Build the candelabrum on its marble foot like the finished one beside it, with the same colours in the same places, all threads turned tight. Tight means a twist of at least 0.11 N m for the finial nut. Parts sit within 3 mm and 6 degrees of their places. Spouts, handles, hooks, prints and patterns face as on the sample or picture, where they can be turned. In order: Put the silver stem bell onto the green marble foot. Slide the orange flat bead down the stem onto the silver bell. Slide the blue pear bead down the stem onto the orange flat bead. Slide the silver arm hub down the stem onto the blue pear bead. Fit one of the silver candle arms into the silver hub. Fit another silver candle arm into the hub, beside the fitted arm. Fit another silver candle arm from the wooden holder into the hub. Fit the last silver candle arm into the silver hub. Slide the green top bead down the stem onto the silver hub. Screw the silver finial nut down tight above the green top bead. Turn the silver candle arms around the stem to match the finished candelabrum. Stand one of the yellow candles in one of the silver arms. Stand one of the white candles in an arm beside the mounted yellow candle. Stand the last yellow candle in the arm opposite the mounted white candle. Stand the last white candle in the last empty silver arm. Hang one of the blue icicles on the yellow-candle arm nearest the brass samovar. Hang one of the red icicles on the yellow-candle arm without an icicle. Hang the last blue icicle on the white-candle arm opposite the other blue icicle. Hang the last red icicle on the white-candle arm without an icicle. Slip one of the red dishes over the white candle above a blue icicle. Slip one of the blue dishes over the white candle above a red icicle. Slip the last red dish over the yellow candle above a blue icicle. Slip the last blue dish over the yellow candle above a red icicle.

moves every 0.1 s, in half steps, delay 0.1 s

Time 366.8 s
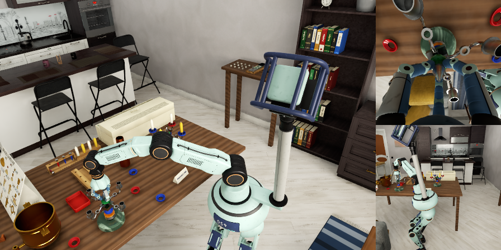C531 R378761508501600501598499519019t500483646i517509647m486510646e461678502

R497500499500474500500t500503499i495499498m504496498
R499500498500440500500t500499500i501500500m499501500
R499502498500408500500t500497500i503501500m498502500
R499502498500394500500t500496500i504501500m498503500
R500500500500392500500
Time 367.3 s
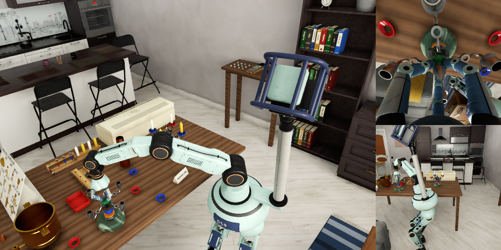C531 R378761507501600500582499557023t500482646i518511647m483510647e461678502

R501500502499390498500
R501500502499392498500i501500500
R498500501500392500500t500499500m499500500
R500500500500392500500
R500500500502390499500t500499500
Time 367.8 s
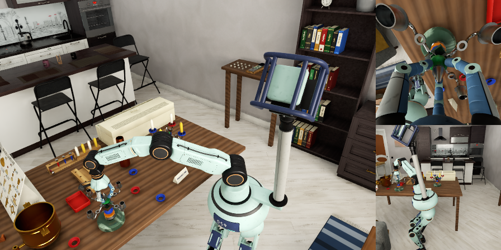C531 R378761508500600500496500600029t500479646i521511647m481513647e461678503

R500500500502390499500t500499500
R500500500499392498500m499499500
R500500500499400498500
R500500500500438500500i499500500
R500500500500476500500
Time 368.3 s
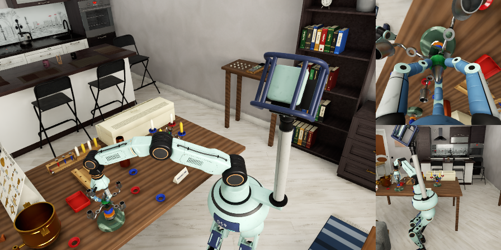C531 R378761508501600500414501551030t500477646i521511647m480512647e461678503

hold
Rt500504501i495497500m505497500
hold
Rt500505500i495497500m505497500
Rt500501499i494497499m501500499
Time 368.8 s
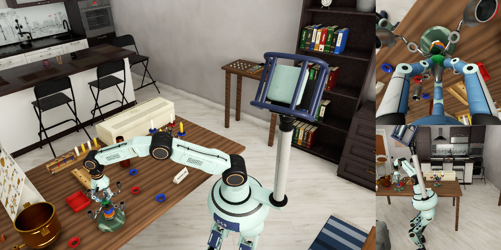C531 R378761508501600500409501541023t500480647i517509647m483510647e461678503

Rt500500499i494497499
Rt500506498i494497497m507496497
Rt500509497i491495495m511493496
Rt500508497m510494496
Rt500508497i491495495m510494495
Rt500509497i490495495m511493495
Rt500510496i489494494m513493494
Ri488494493m514492493
Rt500511495i487493493m515491492
R500502500500504500500t500512494i486493492m516490491
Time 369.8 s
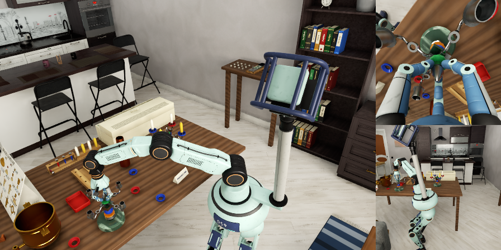C531 R378761508501600500409501541020t500482647i514508646m484510647e461678503

R500502500500522500500
R500502500500544500500t500513494i484492491m518489490
R500502500498554501500t500514493i483492490m518487489
R500500500498552501500t500515493i481493490m517486489
R499500498500534500500i479494489m517485488
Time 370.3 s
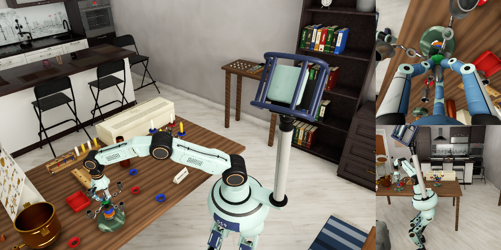C531 R378761508500600500427500568019t500482646i515506646m486512646e461678503

Rt500516492i478494488m518484488
Rt500517491i477493487m519483487
Rt500518491i476493487m520482486
R500500500500504500500i475493486m520481485
R500500500500522500500
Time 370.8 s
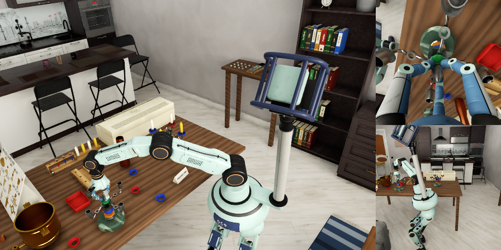C531 R378761508501600500434500575018t500483646i515506646m486511646e461678502

R499500498498544501500
R499500498498554501500
R499500498500552500500
R499500498500534500500i475494486m519480485
hold
